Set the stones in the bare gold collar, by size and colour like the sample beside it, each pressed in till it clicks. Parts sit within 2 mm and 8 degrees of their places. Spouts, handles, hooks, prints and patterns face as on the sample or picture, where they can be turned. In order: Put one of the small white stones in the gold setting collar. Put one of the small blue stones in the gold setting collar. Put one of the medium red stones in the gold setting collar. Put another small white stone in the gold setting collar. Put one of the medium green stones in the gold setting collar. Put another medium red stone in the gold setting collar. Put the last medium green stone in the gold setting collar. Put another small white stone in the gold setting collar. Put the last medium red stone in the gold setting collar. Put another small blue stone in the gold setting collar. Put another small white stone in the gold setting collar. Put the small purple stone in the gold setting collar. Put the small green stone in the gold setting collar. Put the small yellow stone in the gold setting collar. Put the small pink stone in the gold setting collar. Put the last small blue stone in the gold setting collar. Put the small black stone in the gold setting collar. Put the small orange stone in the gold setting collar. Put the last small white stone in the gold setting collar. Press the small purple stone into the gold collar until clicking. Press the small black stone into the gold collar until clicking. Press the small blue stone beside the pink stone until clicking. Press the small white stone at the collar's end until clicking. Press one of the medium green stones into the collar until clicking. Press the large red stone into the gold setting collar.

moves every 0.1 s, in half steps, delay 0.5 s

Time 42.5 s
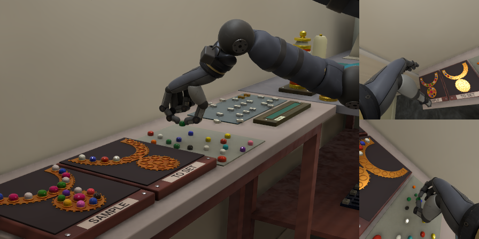C514 R506576537500600500410500544002t517534606i519558608m507544565r490541557l479540552e601555549 L483497473500600500594500467096t515512623i521394624m504394625r487393622l472396602e517485393

R451506426500488500500
R458510436500488500500
R470516457500490500500
R486516478498492501500
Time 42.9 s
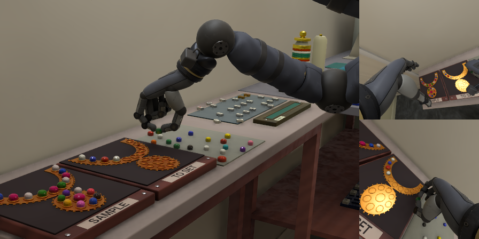C514 R494576519500600500406500535003t517534606i519558608m507545563r490542557l478541551e587555540 L483497473500600500594500467096t515512623i521394624m504394625r487393622l472396602e517485393

R496510493
hold
hold
hold
